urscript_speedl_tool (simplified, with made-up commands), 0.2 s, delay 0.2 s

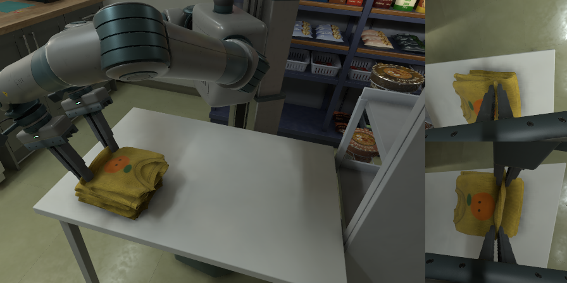R -264 525 642, 38 90 -20, -87 42 25, 8. L -297 525 524, 43 90 -3, -87 42 25, 7. Base. Camera 612, 3 60 80, 100 -5 0

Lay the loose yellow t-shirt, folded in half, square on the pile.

right: speedl(in_tool([0.000, 0.015, 0.001, 0.00, 0.00, 0.00]), a=5)
right: rq_move(243)
left: speedl(in_tool([0.002, 0.017, 0.001, 0.00, 0.00, 0.00]), a=5)
left: rq_move(241)
set_base([0.000, 0.000, 0.00])
